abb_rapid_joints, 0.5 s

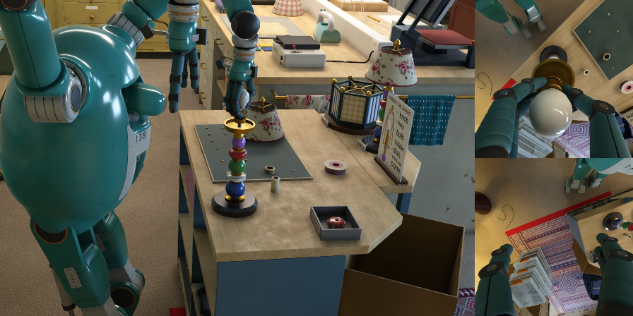R joints 12 147 14 103 -31 90 112, 308 -315 1248, 0 0 -100, 0 100 0, 126, tips 0 -75 146, 12 74 147, -12 74 147. L joints 142 53 -125 113 -50 58 123, 384 115 1063, 1 0 -100, 45 89 0, 22, tips 0 19 145, 12 -19 146, -12 -20 146. Torso joints 486. Base. Camera 542 -1457 1651, -9 90 -42, 99 13 6
T_ROB_R: MoveAbsJ [11.7,146.6,14.1,103.2,-31.2,90.3,112.4], vmax, fine, tool0;
T_ROB_R: g_MoveTo 126.1;
T_ROB_R: Set_thumb [0.0,-74.9,145.6];
T_ROB_R: Set_index [11.5,73.6,146.7];
T_ROB_R: Set_middle [-11.5,73.6,146.7];
T_ROB_L: MoveAbsJ [141.8,53.2,-124.5,113.3,-50.0,58.3,123.3], vmax, fine, tool0;
T_ROB_L: g_MoveTo 21.7;
T_ROB_L: Set_thumb [0.0,19.4,144.9];
T_ROB_L: Set_index [11.5,-18.9,146.2];
T_ROB_L: Set_middle [-11.5,-19.9,146.2];
Set_torso [486.0];
Set_base [0.0,0.0,0.0];

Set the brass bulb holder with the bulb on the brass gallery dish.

T_ROB_L: MoveAbsJ [141.2,52.8,-124.8,113.6,-50.6,57.4,123.7], vmax, fine, tool0;
T_ROB_L: g_MoveTo 6.7;
T_ROB_L: Set_thumb [0.0,2.7,138.2];
T_ROB_L: Set_index [11.5,-6.0,141.3];
T_ROB_L: Set_middle [-11.5,-6.0,141.3];
Set_base [-0.1,0.1,0.0];
